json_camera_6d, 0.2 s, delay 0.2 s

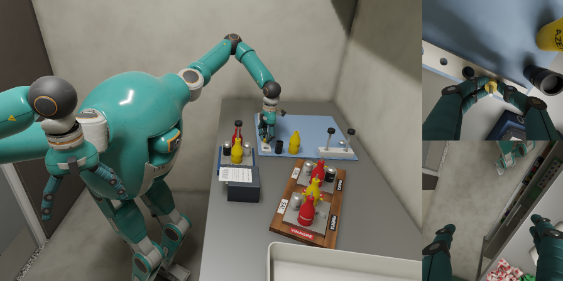R -261 129 593, 0 85 52, 89 -24 39, 126, tips 0 -75 146, 12 74 147, -12 74 147. L 249 -8 1283, 0 85 53, 32 50 -80, 13, tips 0 15 144, 12 -14 146, -12 -15 146. Base. Camera 707, 0 -85 -53
{"right": {"position": [-0.261, 0.129, 0.593], "rotation": [-0.458, -0.464, 0.758, 0.889, -0.240, 0.390], "gripper": 0.126, "thumb": [0.000, -0.075, 0.146], "index": [0.012, 0.074, 0.147], "middle": [-0.012, 0.074, 0.147]}, "left": {"position": [0.249, -0.008, 1.283], "rotation": [0.949, -0.171, 0.265, 0.316, 0.504, -0.804], "gripper": 0.013, "thumb": [0.000, 0.015, 0.144], "index": [0.012, -0.014, 0.146], "middle": [-0.012, -0.015, 0.146]}, "base": [0.000, 0.000, 0.000]}

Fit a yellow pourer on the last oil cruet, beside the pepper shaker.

{"right": {"position": [-0.261, 0.129, 0.593], "rotation": [-0.459, -0.464, 0.758, 0.889, -0.241, 0.390], "gripper": 0.126, "thumb": [0.000, -0.075, 0.146], "index": [0.012, 0.074, 0.147], "middle": [-0.012, 0.074, 0.147]}, "left": {"position": [0.284, -0.041, 1.237], "rotation": [0.949, -0.172, 0.265, 0.316, 0.504, -0.804], "gripper": 0.000, "thumb": [0.000, 0.004, 0.140], "index": [0.012, -0.006, 0.144], "middle": [-0.012, -0.006, 0.144]}, "base": [0.000, 0.000, 0.000]}
